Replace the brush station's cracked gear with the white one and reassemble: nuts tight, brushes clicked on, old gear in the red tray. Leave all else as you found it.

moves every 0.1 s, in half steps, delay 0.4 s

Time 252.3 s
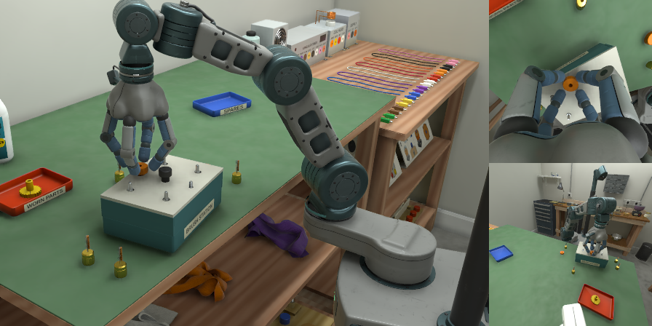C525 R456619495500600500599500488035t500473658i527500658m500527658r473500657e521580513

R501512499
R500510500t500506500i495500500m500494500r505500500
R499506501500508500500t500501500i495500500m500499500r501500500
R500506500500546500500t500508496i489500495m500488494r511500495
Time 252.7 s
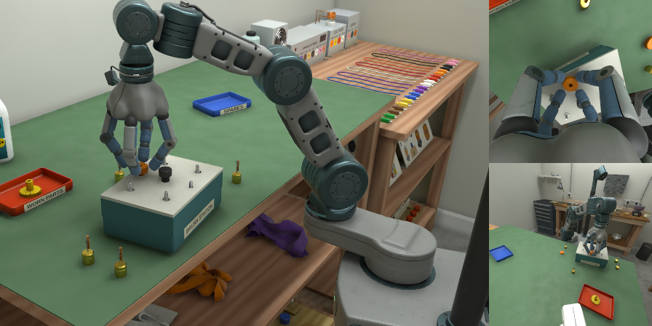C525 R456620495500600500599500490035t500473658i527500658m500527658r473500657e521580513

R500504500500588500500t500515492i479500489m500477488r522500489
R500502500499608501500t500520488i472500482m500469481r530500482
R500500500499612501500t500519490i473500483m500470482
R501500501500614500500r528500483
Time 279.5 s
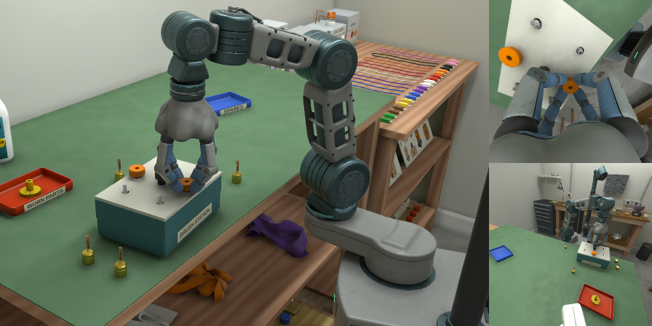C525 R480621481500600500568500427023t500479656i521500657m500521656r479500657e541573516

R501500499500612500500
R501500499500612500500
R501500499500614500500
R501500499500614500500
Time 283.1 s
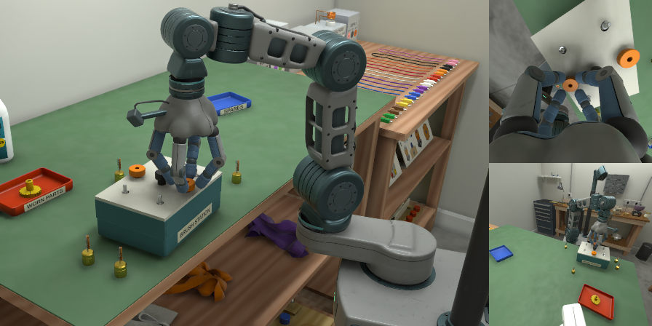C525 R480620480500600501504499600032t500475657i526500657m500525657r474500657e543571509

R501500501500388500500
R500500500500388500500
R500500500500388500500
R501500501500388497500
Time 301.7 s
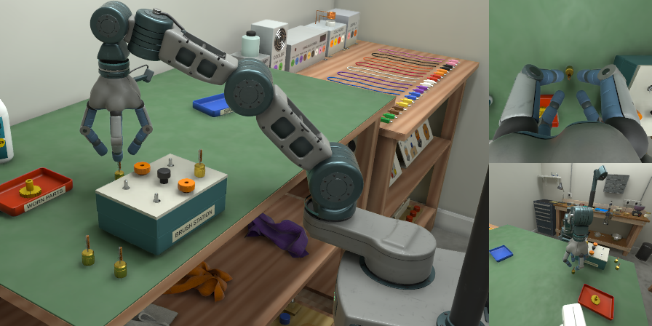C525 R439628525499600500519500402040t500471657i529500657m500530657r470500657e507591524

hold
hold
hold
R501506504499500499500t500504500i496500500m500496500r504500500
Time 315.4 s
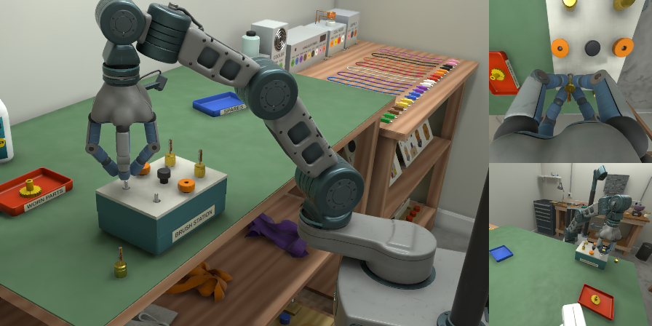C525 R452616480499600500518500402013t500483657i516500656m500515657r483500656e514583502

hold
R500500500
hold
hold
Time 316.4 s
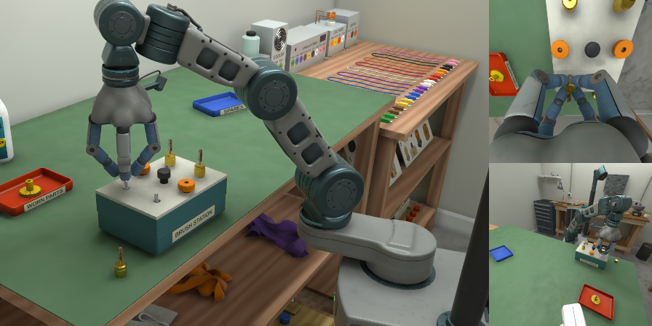C525 R452617480500600501519501402013t500483657i516500656m500515657r483500656e513584501

hold
hold
R499512501
R500520500
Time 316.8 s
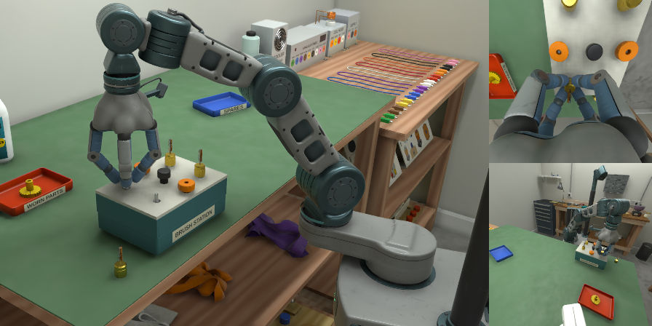C525 R453620480500600499519499402013t500483656i516500656m500515657r483500656e515583503

R500524500
R499524501
R499520501
hold
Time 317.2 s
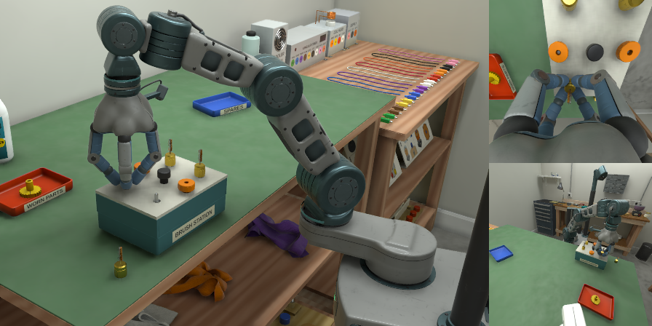C525 R453621480499600499519499402013t500483656i515500656m500515657r484500656e516583504

hold
R499506501
R499494501
R499494501
R500494500
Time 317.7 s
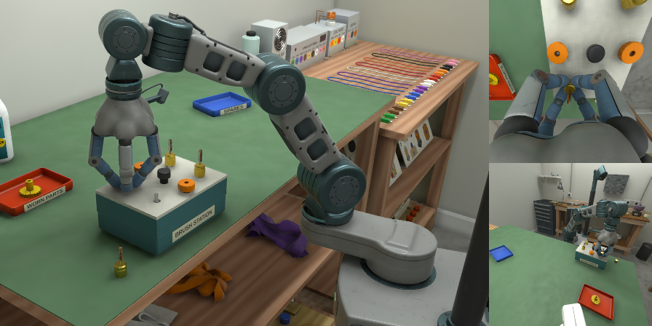C525 R453622480499600499519499402013t500483656i515500656m500515657r484500656e517582505

hold
hold
R501498501t500508496i488500494m500487493r512500494
R501500501t500501500i499500500m500499500r501500500
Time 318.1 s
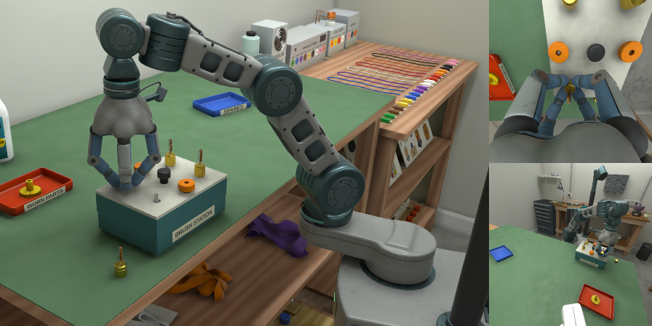C525 R453622480500600499519499402013t500483656i515500656m500515657r483500656e516583504

Rt500498500i502500500m500502500r498500500
Rt500496500i504500500m500504500r496500500
Rt500492500i508500500m500511500r492500500
Rt500491500i509500500m500511499r491500500
Rt500494501i507500501m500507500r494500501
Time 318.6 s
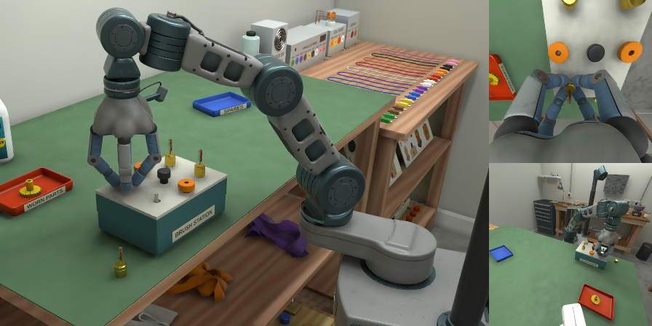C525 R453622480500600499519499402015t500482657i517500657m500516658r482500657e516583504

R500478500500500503500t500496501i506500501m500505500r495500501
R501436499500500508500
R503414494499500516500r498500500
R504420484497500520500
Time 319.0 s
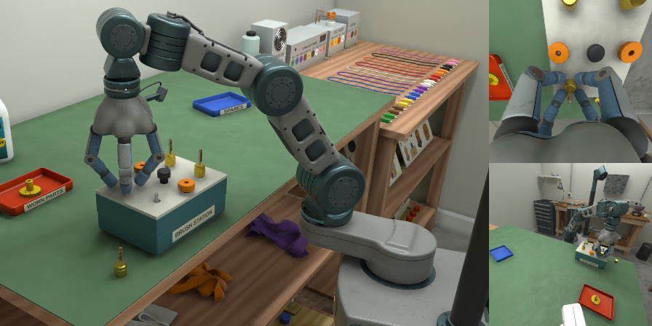C525 R453622480500600499519499402034t500473657i525500657m500526657r474500657e516583504

R504444473496500518500i501500500
R504468459497500514500
R504490451499500507500
R504504451497500500500
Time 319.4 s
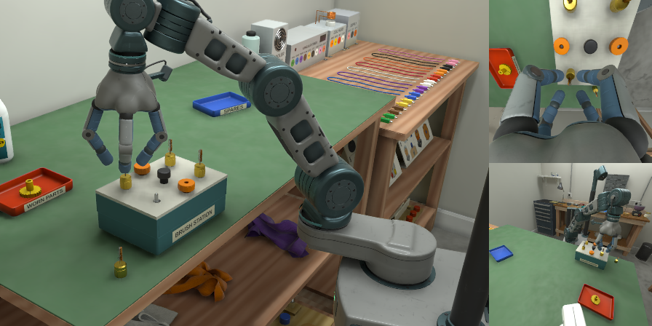C525 R453608479492600498519500402040t500471658i529500657m500529657r471500658e515582502

R504524448499500493500
R504548436501500487500
R503566426504500482500
R505574425504500479500
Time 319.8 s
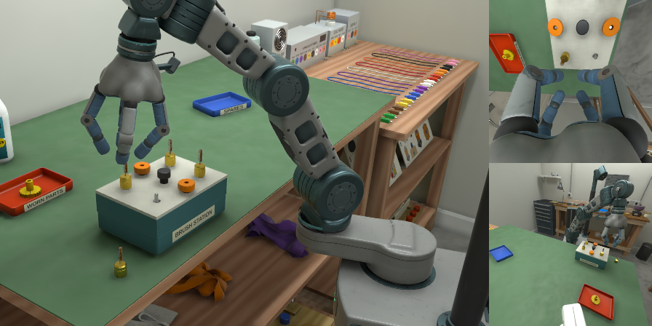C525 R454603471484599497519500402040t500471658i530500657m500530657r471500657e517580498

R504576431506500483500e476530453
R506578435503500492500e492522472
R506562452
R504530479
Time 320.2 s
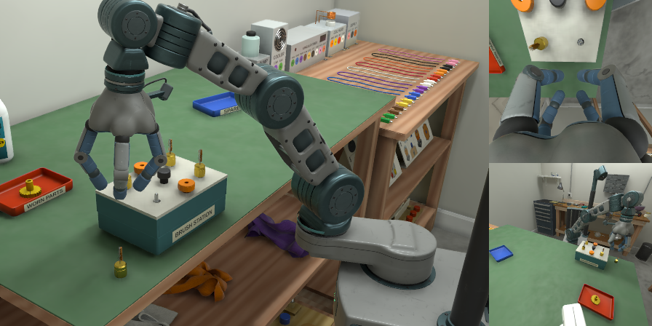C525 R455614457494600498518499402040t500471658i530500657m500530657r471500657e514583490

hold
R499498501
hold
hold
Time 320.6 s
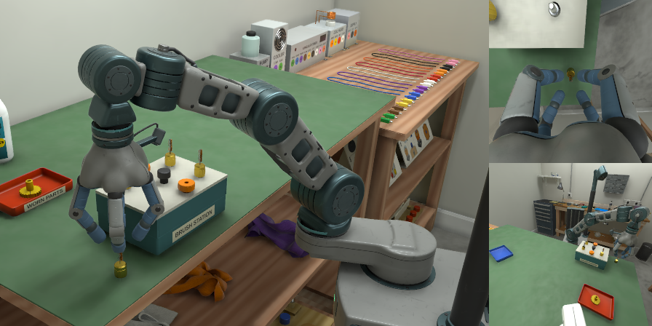C525 R456628445501600500518500402040t500471658i530500657m500530657r471500657e512588483

hold
hold
hold
R500542500t500506500i495500500m500495500r505500500
R500580503
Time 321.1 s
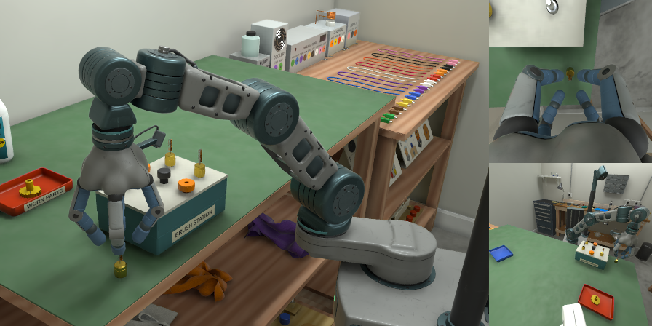C525 R456628445500600500518500402040t500471658i530500657m500530657r471500657e512587483

R501576504t500506500i495500500m500495500r505500500
R501546501t500506500i495500500m500495500r505500500
R501520499t500506500i495500500m500495500r505500500
R500506500t500506500i495500500m500495500r505500500
Rt500506500i495500500m500495500r505500500
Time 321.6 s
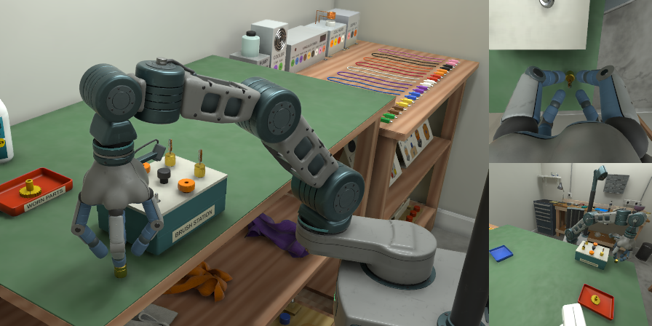C525 R456637445500600500518500402032t500475658i526500657m500527657r474500657e513587485

Rt500506500i495500500m500495500r505500500
Rt500501499i495500500m500500499r505500500
Rt500503498i498500499m500497498r502500499
Rt500509495i490500494m500487494r511500494
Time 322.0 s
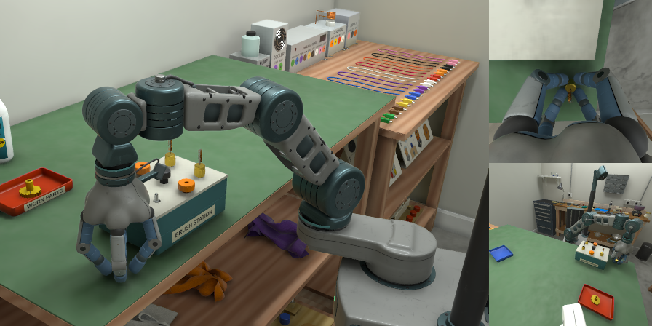C525 R456643445500600500518500402020t500482658i521500658m500521657r479500657e514588487

Rt500515493i481500490m500479490r519500489
Rt500518491i476500486m500474486r524500486
hold
R500492500t500516491m500474485
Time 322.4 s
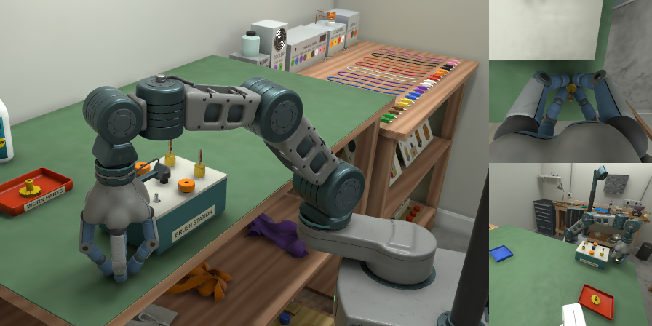C525 R456643445500600500518500402017t500484658i518500658m500521658r482500658e514588487

R499456501i478500487m500475486e507474484
R499414501e507468473
R504394501500500503500
R507394513499500504500
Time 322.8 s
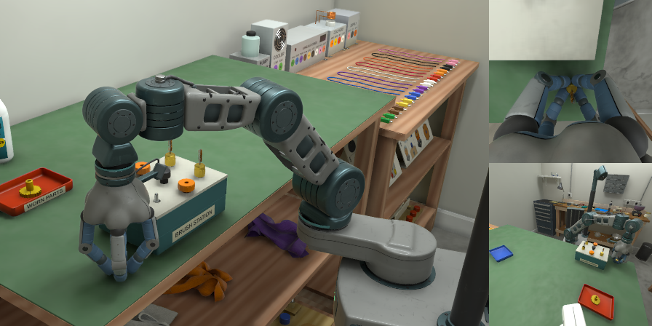C525 R456643445500600500518500402014t500487657i516500657m500519658r484500657e514588487

R514414537
R525440557
R535460581501500499500
R541472592503500497500
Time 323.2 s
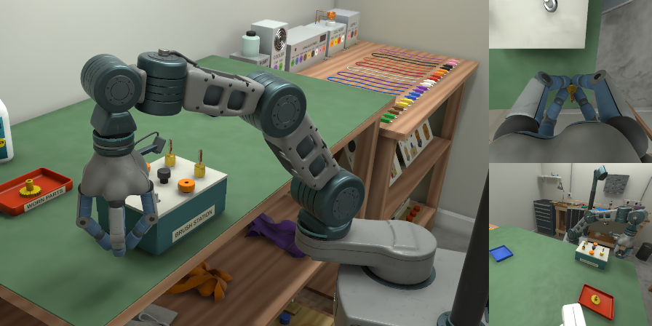C525 R456628445499600499518500402014t500487657i516500657m500519658r484500657e515584483

R536486582
R528500562
R517516537t500515492i478501487r522501487
R508526520i478501487r522501487
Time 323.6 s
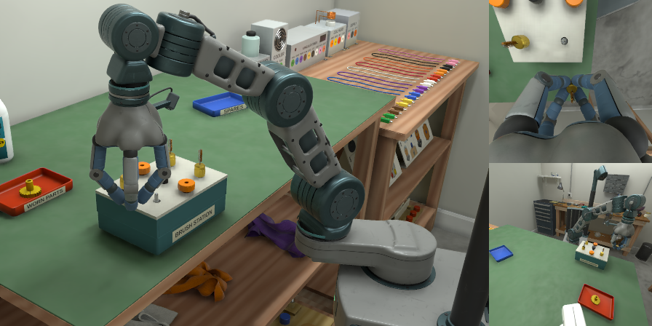C525 R461614456498600499518499402014t500487657i516500657m500519658r484500657e519580489

R503522506i478501487r522501487
Ri478501487r522501487
R500500500i478502487r522502487
Ri478502487r522502487
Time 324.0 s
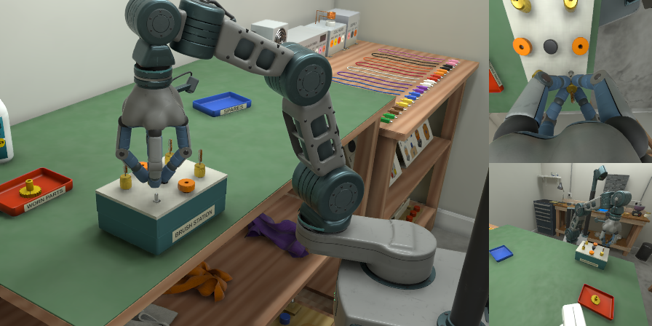C525 R467613470499600500518500402014t500487657i516500657m500519658r484500657e528575500

Ri477502487r522502487
Ri477502487r522502487
Ri477502487r522502487
Ri478502487r522502487
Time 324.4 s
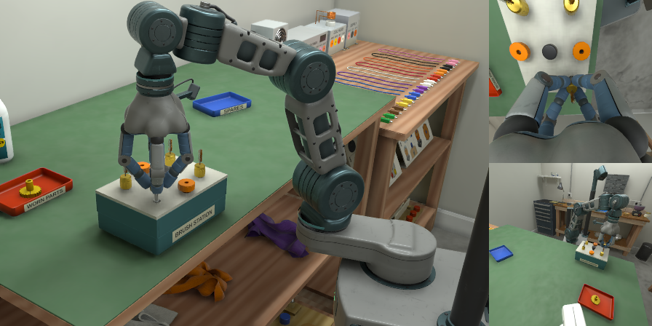C525 R467616471499600500518500402014t500487657i516500657m500519658r484500657e529575502

Ri478502487r522502487
Ri478502487r522502487
Ri477502486m500474485r522502487
Ri477502486r522502487
R500504500i477502486r522502487
R500508500499500499500i477502486r522502487
R500516500i477503486r522503487
R500524500i477503486r522503487
R501518501i477503486r522503487
Ri478503486r522503487
R499510501501500499500t500514492i478503486r522503487
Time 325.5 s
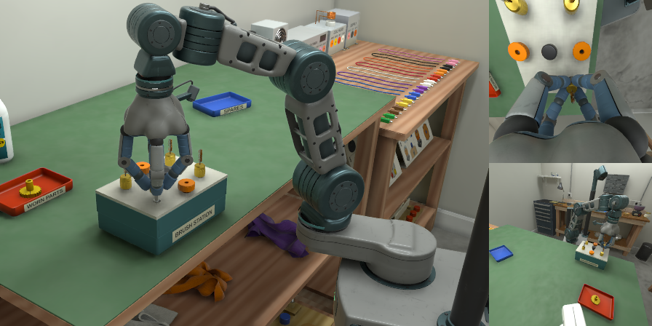C525 R467618471500600499518499402014t500487657i516500657m500519658r484500657e529575502

Ri478503486r522503486
Ri478503487r522503487
Ri478503487r522503487
R500512500i478503486r522503487
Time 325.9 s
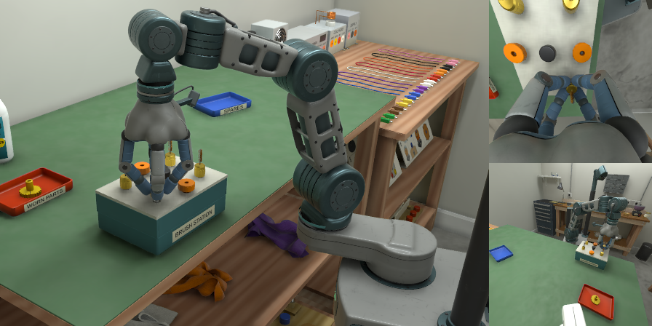C525 R468620471500600499518499402013t500487657i516500657m500519657r484500657e530574502

R499520501i478503486r522503487
R499526501i478503487r522503487
R497530500t500516491m500475486
R497528500
hold
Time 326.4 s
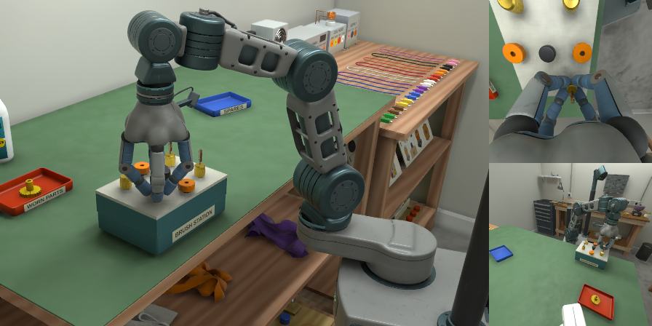C525 R468620471500600499518499402013t500487657i516500656m500519657r484500657e530574502

hold
R499526499
R499530499
hold
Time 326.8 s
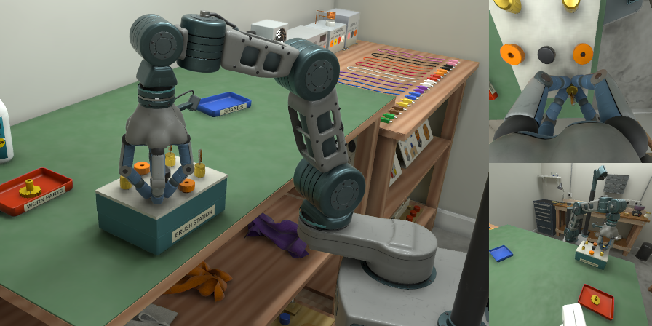C525 R468622471499600499518499402013t500488656i516500656m500519657r484500656e530574503

hold
R497526500
R497530500
hold
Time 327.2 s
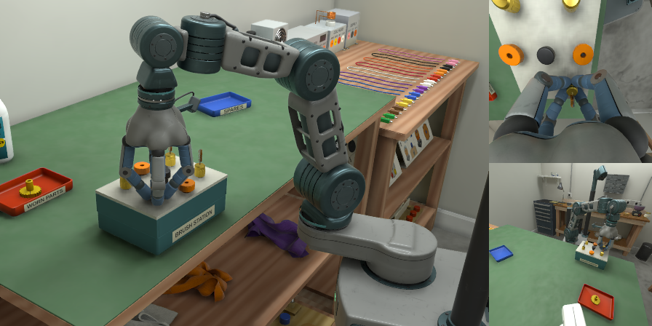C525 R468623471499600499518499402013t500488656i516500656m500520657r484500656e530574503

hold
R497532500
R497534500
hold
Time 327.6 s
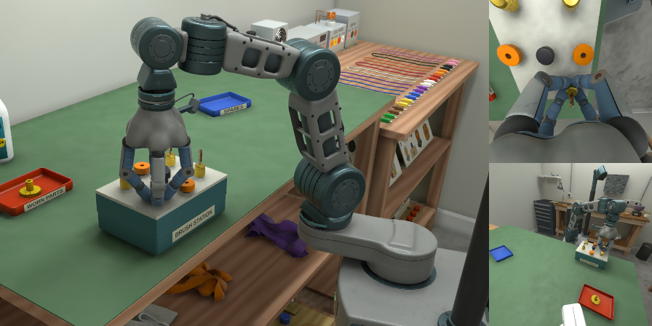C525 R468623471499600498518499402012t500488656i516500656m500519657r484500656e531574503

R497536500
hold
hold
R497520500
R497508500
R499506499
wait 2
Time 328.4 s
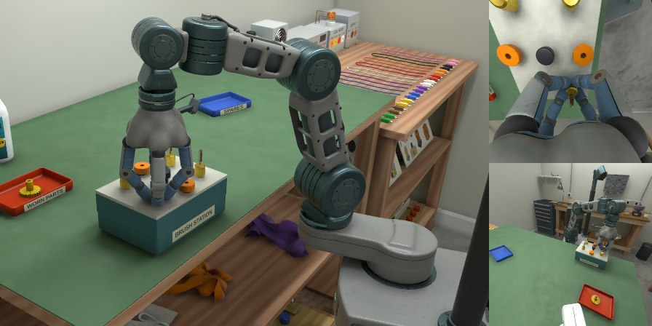C525 R468623471499600498518498402012t500488656i516500656m500519657r484500656e531574503

hold
R500504500t500508496i488500494m500485493r513500493
R500500500t500501500i499500500m500499500r501500500
Rt500498500i502500500m500502500r498500500
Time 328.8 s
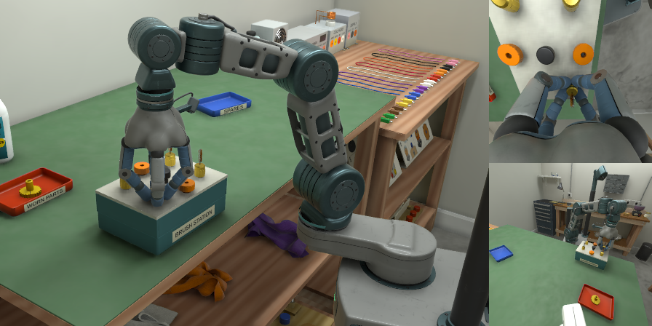C525 R468623471500600499518499402013t500488656i516500656m500520657r484500656e530575503

R500500500t500496500i504500500m500504500r496500500
R500492497t500491500i507500500m500506500r493500500
R500484494t500490500i508500500m500506499r493500500
R501488496i504500501m500501500r496500501
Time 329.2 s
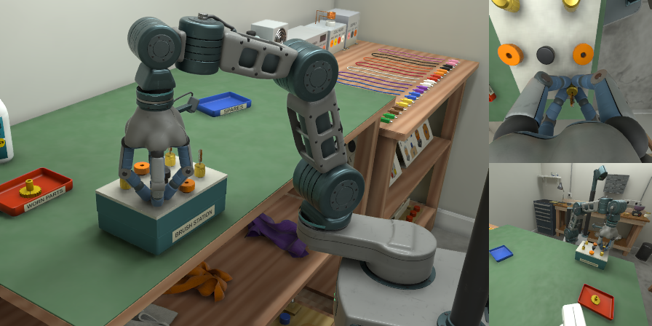C525 R468622471500600499518499402014t500487657i516500656m500521658r483500657e530574503

Rt500497501m500498500
hold
hold
Rt500505500i495500500m500495500r506500500
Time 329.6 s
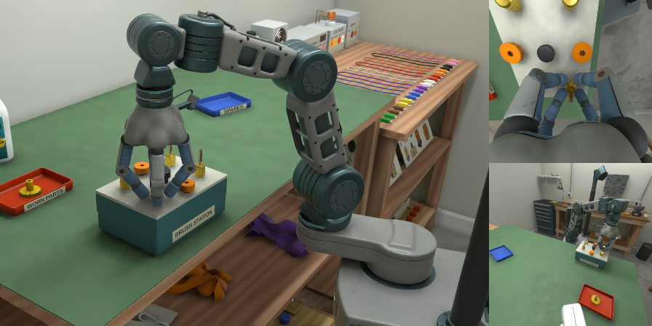C525 R468621470500600500518500402029t500479657i523500657m500526658r477500657e530575502

Rm500495500
Rt500506500i495500500m500494500r506500500
Rt500505500i495500500m500494500r506500500
Rt500505500i495500500m500494500r506500500
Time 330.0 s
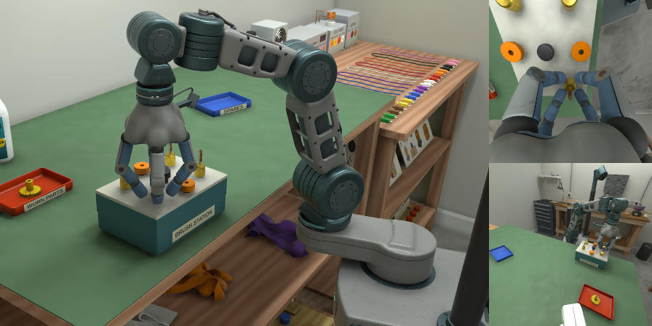C525 R468620470500600500518500402030t500476658i524500657m500525658r476500658e530575502

Rt500501499i499500499m500498499r502500499
Rt500511494i484500492m500483491r517500491
Rt500520487i470500480m500469479r531500479
Rt500526483i462500472m500461471r539500470
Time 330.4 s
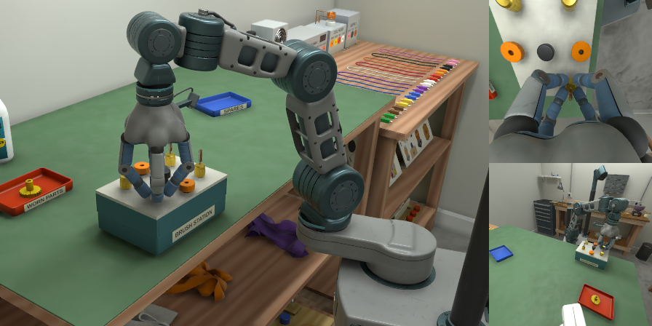C525 R468620470500600500518500402018t500482658i519500658m500519658r482500658e530575502

hold
Rr537500472
hold
Rt500524485
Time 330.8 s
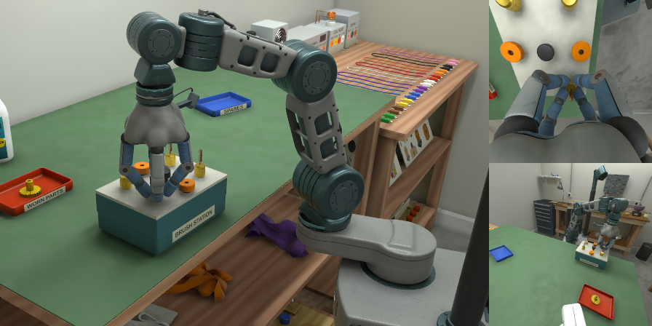C525 R468620470500600500518500402014t500484656i517500657m500517657r484500657e530575502

hold
R500506500
R500514500
R499518501
R497522500
R500520500
hold
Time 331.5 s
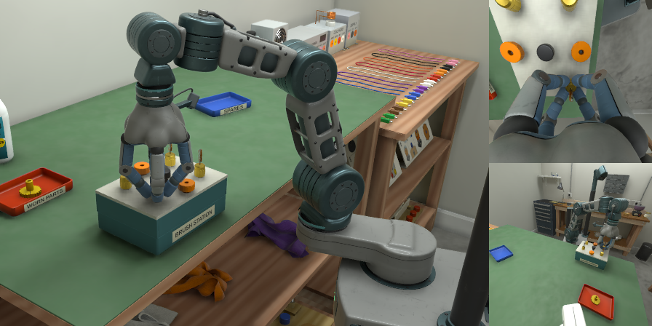C525 R468621470500600500518500402013t500485656i516500656m500516657r485500657e530575502

hold
R499504499
R499496499
R500494500
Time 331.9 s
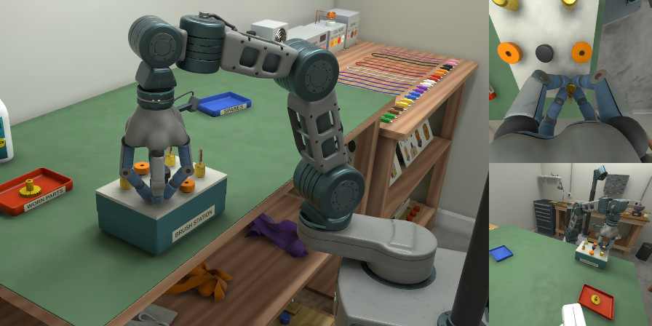C525 R468622470499600499518499402012t500485656i516500656m500516656r485500657e530574503

hold
hold
hold
hold
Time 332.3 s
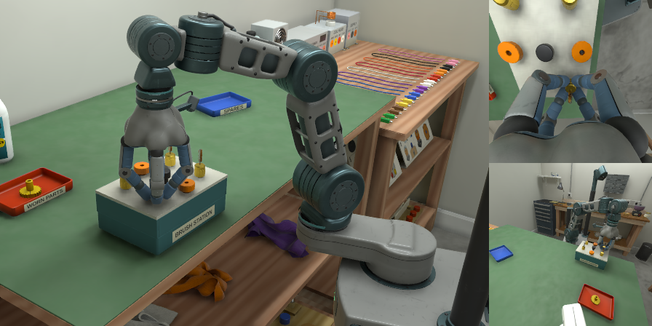C525 R467622470500600500518500402012t500485656i516500656m500516657r485500657e530575502

hold
R500494500
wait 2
R500492500
hold
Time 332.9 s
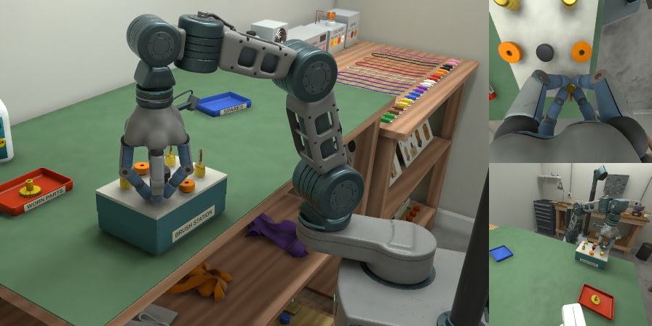C525 R468621470500600500518500402012t500485656i516500656m500516657r485500657e530574502

hold
R503492500
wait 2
Rt500513493i480500489m500480488r520500488
R501496501t500501500i499500500m500501500r501500500
Rt500498500i502500500m500502500r498500500
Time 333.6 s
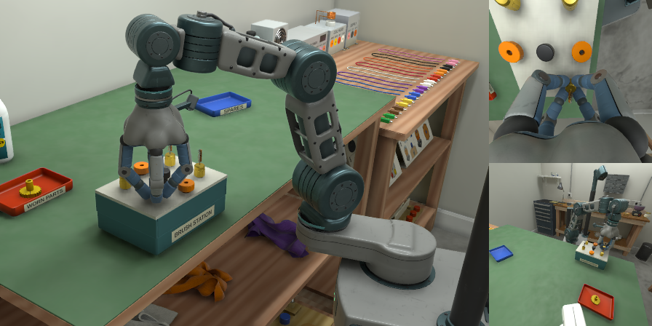C525 R467621470500600500518500402012t500485656i516500656m500516657r485500657e530575502

Rt500496500i504500500m500503500r496500500
Rt500491499i509500499m500508499r490500499
Rt500490500i510500500m500509500r489500499
Rt500493501i506500500m500507500r493500500
hold
R500502500
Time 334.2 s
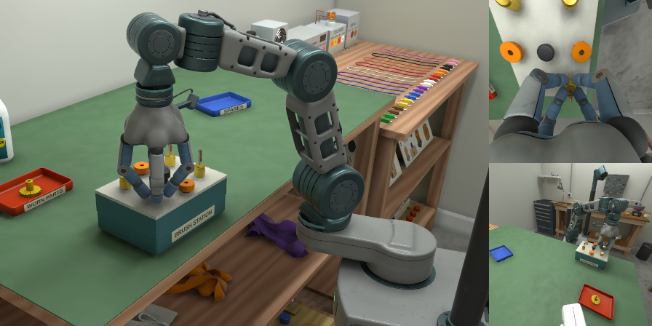C525 R468621470500600500518500402020t500481657i520500657m500520657r481500658e530574502

R500504500
hold
hold
hold
